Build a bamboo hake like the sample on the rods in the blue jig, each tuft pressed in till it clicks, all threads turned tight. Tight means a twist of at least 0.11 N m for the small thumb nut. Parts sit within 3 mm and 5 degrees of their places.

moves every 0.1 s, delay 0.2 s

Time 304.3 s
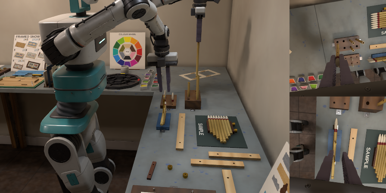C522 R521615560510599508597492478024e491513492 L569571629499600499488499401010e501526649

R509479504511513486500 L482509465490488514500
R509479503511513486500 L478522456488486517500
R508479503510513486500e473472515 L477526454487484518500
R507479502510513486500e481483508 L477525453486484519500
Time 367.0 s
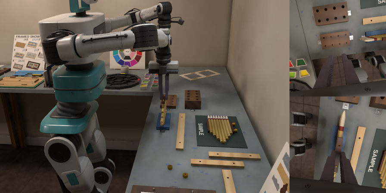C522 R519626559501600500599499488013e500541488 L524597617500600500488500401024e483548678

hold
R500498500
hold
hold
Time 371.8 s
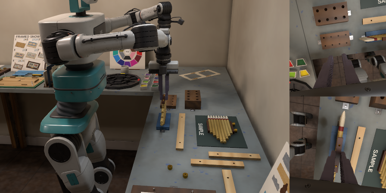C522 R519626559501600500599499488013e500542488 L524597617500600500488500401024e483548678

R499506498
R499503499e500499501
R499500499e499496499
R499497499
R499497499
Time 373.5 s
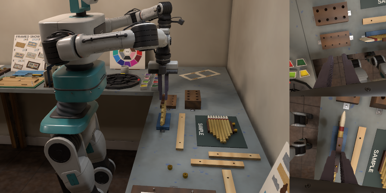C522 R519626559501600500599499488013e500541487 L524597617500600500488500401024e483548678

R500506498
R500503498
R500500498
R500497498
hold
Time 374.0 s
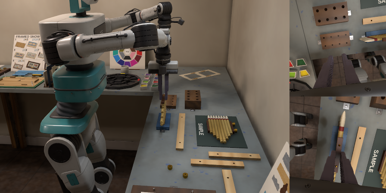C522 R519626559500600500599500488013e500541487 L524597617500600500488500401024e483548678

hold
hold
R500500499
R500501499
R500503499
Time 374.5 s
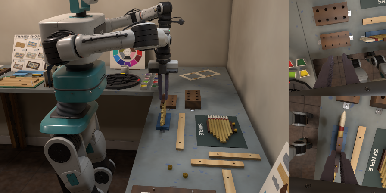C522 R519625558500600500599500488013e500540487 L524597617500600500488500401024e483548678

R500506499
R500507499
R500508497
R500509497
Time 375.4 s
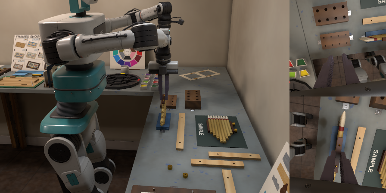C522 R519626559501600501599499488013e500541487 L524597617500600500488500401024e483548678

R499497498
hold
R500499500
hold
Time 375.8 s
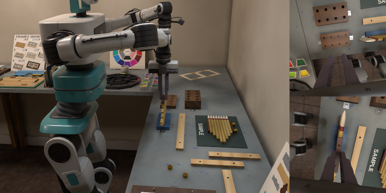C522 R519625558500600500599500488013e500541487 L524597617500600500488500401024e483548678

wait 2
R501501500
R501504500
R500506500
R499507499
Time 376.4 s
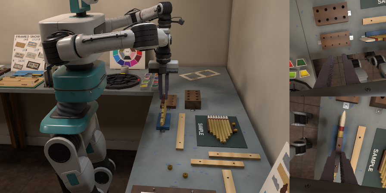C522 R519625558500600500599500488013e500541487 L524597617500600500488500401024e483548678

R499508498
hold
R500509497
hold
hold
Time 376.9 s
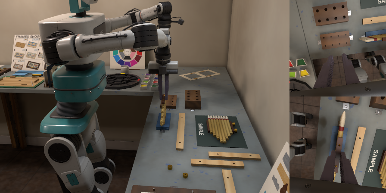C522 R519626559501600500599499488013e500541487 L524597617500600500488500401024e483548678

R499506497
R499503497
R499500497
R499497497
R499497498
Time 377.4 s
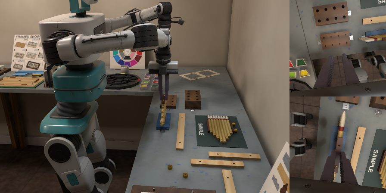C522 R519626559501600501599499488013e500541487 L524597617500600500488500401024e483548678

hold
hold
hold
R500500501
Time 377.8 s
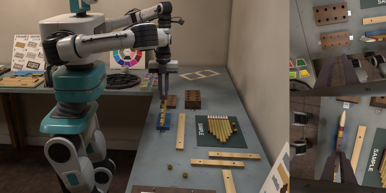C522 R519625558500600500599500488013e500541487 L524597617500600500488500401024e483548678

R500499502
R500499502
R500499502
hold
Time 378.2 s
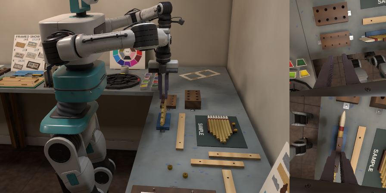C522 R519624558500600500599500488013e500541487 L524597617500600500488500401024e483548678

hold
hold
hold
R500501501
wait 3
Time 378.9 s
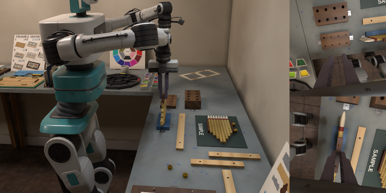C522 R519624559500600500599500488013e500541488 L524597617500600500488500401024e483548678

R501500499
hold
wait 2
R500503500
R500506500
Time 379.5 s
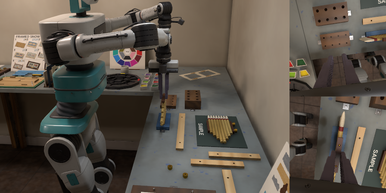C522 R519624559500600500599500488013e500541488 L524597617500600500488500401024e483548678

R500507500
R500506500
hold
R500501500
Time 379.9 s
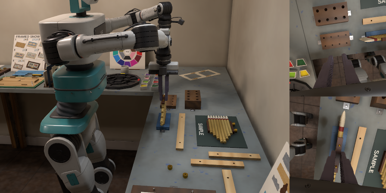C522 R519627559500600500599500488013e501542488 L524597617500600500488500401024e483548678

hold
hold
R500500500500500500523
hold
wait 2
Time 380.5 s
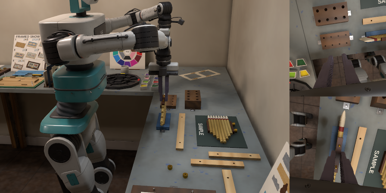C522 R519627559500600500599500488016e501542488 L524597617500600500488500401024e483548678

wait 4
R500497500500500500497
R500493500
R500488499
R500484496
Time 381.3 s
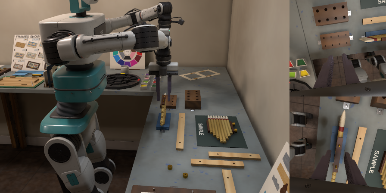C522 R519627559500600500599500488036e501542488 L524597617500600500488500401024e483548678

R499485486500498500500
R498489475500496501500
R498495462500494501500
R498501452500492500500e485496457
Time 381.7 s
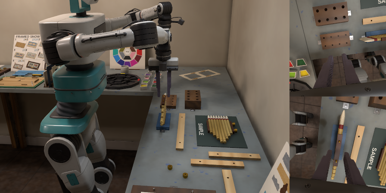C522 R519621556501600500599499489033e500539485 L524597617500600500488500401024e483548678

R498505447500491500500
R497507447500492500500
R497510447499492501500
R498511448499491501500
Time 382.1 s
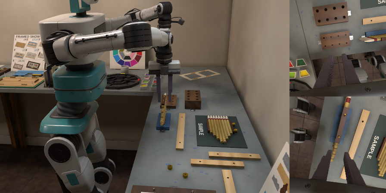C522 R519620536501600501600499500033e494538466 L524597617500600500488500401024e483548678

R498511448499491500500
R497511447499492500500
R497510447499492500500e469504469
R497510448500491501500e469504473
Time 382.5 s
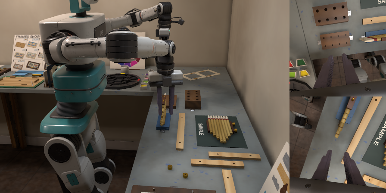C522 R519625513500600500599500514033e483541448 L524597617500600500488500401024e483548678

R498510448500491500500e469507476
R498511448499492500500e471507480
R498512450499492500500
R498514455499492500500
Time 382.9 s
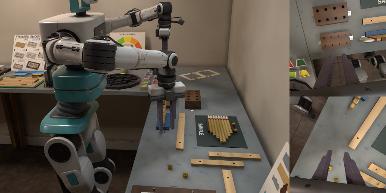C522 R518630489500600501596500527033e469544435 L524597617500600500488500401024e483547678

R499520466499494500500
R499525479500497500500
R500522490
R500516497499499500500
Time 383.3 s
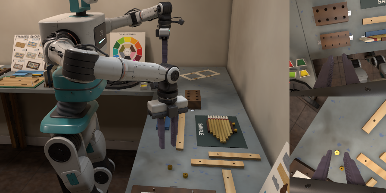C522 R518637470500600500593500537033e459548428 L524597617500600500488500401024e483547678

R500509501
hold
hold
hold
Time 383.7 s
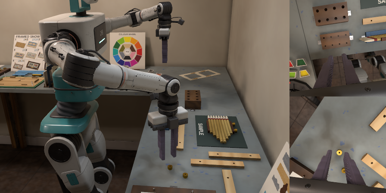C522 R518644467500600500592500539033e459550428 L524597617500600500488500401024e483547678

R502504499
R503509499
R504514499
R504518499501501500500
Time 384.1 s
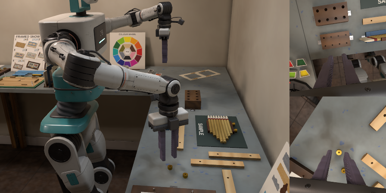C522 R519645467500600500592500539033e460551429 L524597617500600500488500401024e483547678

R502518498
R501515499
R500510500
R500506501
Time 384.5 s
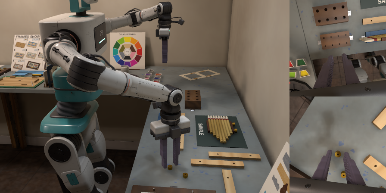C522 R520653466500600501593500538033e462553430 L524597617500600500488500401024e483547678

R500503500
hold
hold
R500500500500500500467
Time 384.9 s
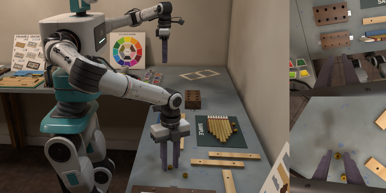C522 R520655467500600501593500538033e463555430 L524597617500600500488500401024e483547678

hold
hold
hold
hold
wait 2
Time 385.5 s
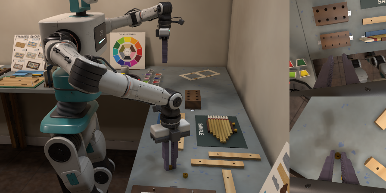C522 R520655467500600501593500538017e463555430 L524597617500600500488500401024e483547678

hold
R500497500
R500494500e499494499
R500489500
R500485503500498500500
R500482511500493500500
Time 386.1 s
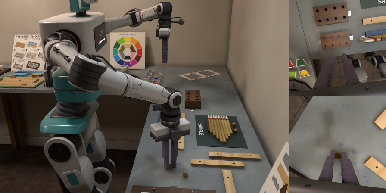C522 R520653467500600501593500538017e463554430 L524597617500600500488500401024e483548678

R501481520500488500500
R501481533499481500500
R502482542500476500500
R502482547500473500500
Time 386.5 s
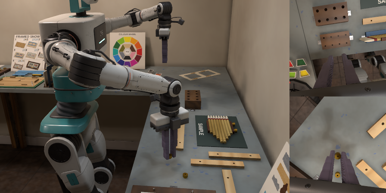C522 R520645473500600500586499550017e463551430 L524597617500600500488500401024e483548678

R502481548500472501500e527490519
R502481548500472500500e527487522
R501482548501472500500
R501482548501472500500
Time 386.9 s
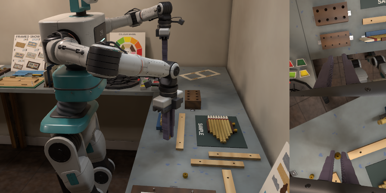C522 R520637494500600500558500581017e473547437 L524597617500600500488500401024e483547678

R502481548500472500500
R502482548500472500500
R502482548500472500500
R502482548500472500500
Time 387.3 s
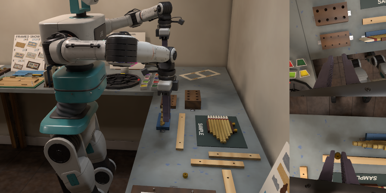C522 R520629516500600500518500598017e484543449 L524597617500600500488500401024e483548678

R502481548501472500500e520490537
R502481548501472500500
R502482548500472500500
R502482548500472500500
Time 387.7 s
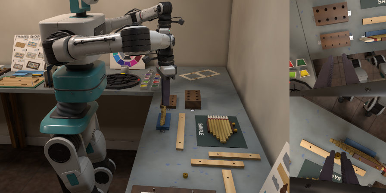C522 R520620537500600500474500597017e494540465 L524597617500600500488500401024e483548678

R502482547501472500500
R502486541501476500500
R501491533500481500500
R501497521500487499500
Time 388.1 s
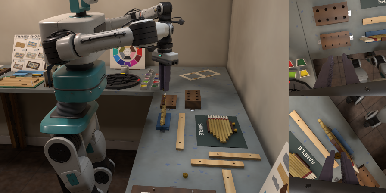C522 R520612558499600500436500577017e499537484 L524597617500600500488500401024e483548678

R501501510501494499500
R500501504501498500500
hold
R500500500
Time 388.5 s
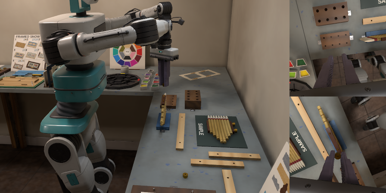C522 R520611566500600500425500566017e500538494 L524597617500600500488500401024e483548678

hold
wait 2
R500504500
R500509499
R500515499500500499500
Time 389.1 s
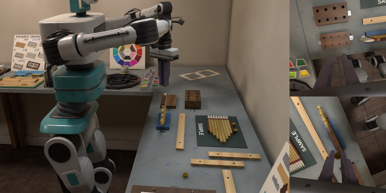C522 R520611566500600500425500566017e500538494 L524597617500600500488500401024e483548678

R501519499
R500517499
R500512500
R500507500
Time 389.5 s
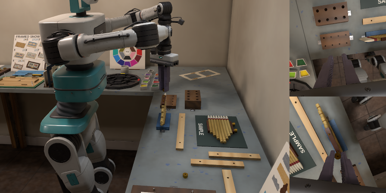C522 R520618566500600500425500566017e501541494 L524597617500600500488500401024e483548678

R500504500
hold
hold
hold
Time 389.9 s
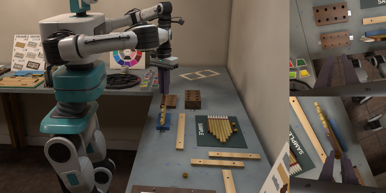C522 R520621566500600500425500566017e501543494 L524597617500600500488500401024e483548678

R500501500
R500502500
R500503501500500501500
R500504501
R500503500
hold
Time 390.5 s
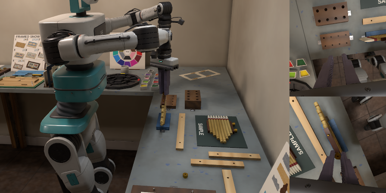C522 R520622566500600500425500566017e501543494 L524597617500600500488500401024e483548678

hold
R500502500500501500500
R500504500500506500500
R500504500500524500500e500496503
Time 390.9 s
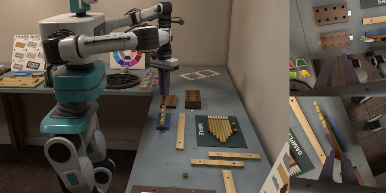C522 R520623566500600500425500566017e501544494 L524597617500600500488500401024e483548678

R500502500500543500500
R500500500500551500500
R500500499500552500500
R500500499500553500500
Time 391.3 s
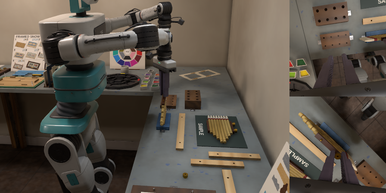C522 R520624566500600500462500592017e501543495 L524597617500600500488500401024e483548678

R500500499500553500500
R500501500499552500500
R500501500499552500500
R500500499500553500500e499492502
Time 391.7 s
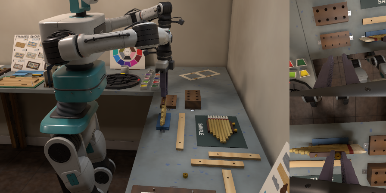C522 R520624566500600501540500592017e501541494 L524597617500600500488500401024e483548678

R500500499500553500500
R500501499500553500500
R500501499500553500500
R500501499500552500500
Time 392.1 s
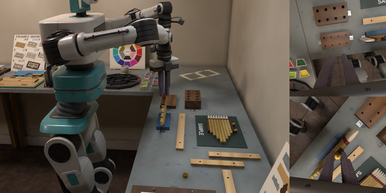C522 R520624566500600500594500534017e501538496 L524597617500600500488500401024e483548678

R500501500499552500500
R500501500499553500500e498490505
R500501499500553500500
R500500499500552500500
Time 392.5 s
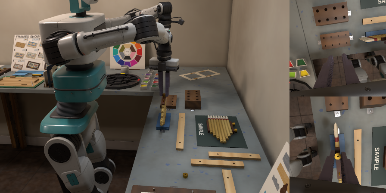C522 R520624566500600500590500456017e500536496 L524597617500600500488500401024e483548678

R500500499500552500500
R500501500499553500500
R500501500499553500500
R500500499500552500500e497489506
